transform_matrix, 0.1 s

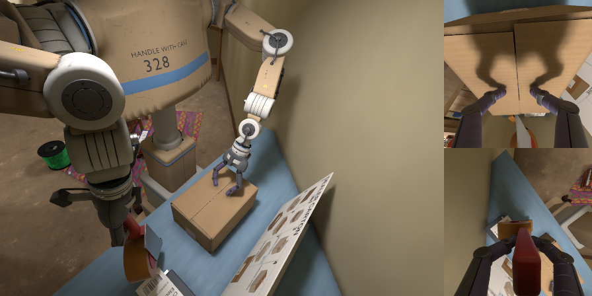R 318 -371 318, -6 -11 -99, -74 68 -3, 15, tips 0 -6 144, 0 26 146. L 350 -58 145, -4 -47 -88, 100 -9 0, 40, tips 0 29 145, 0 -28 146. Base. Camera 561 -408 741, -39 60 -70, 80 60 7
right matrix: -0.675 -0.736 -0.061 0.318 -0.727 0.677 -0.115 -0.371 0.125 -0.033 -0.992 0.318; gripper: 0.015; thumb: 0.000 -0.006 0.144; index: 0.000 0.026 0.146
left matrix: 0.077 0.996 -0.044 0.350 0.878 -0.088 -0.471 -0.058 -0.473 -0.003 -0.881 0.145; gripper: 0.040; thumb: 0.000 0.029 0.145; index: 0.000 -0.028 0.146
base: 0.000 0.000 0.000

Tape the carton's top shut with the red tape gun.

right matrix: -0.845 -0.534 -0.038 0.328 -0.529 0.844 -0.090 -0.346 0.080 -0.056 -0.995 0.319; gripper: 0.000; thumb: 0.000 0.018 0.129; index: 0.000 -0.012 0.129
left matrix: 0.076 0.996 -0.042 0.349 0.880 -0.087 -0.467 -0.057 -0.469 -0.002 -0.883 0.141; gripper: 0.031; thumb: 0.000 0.024 0.145; index: 0.000 -0.020 0.145
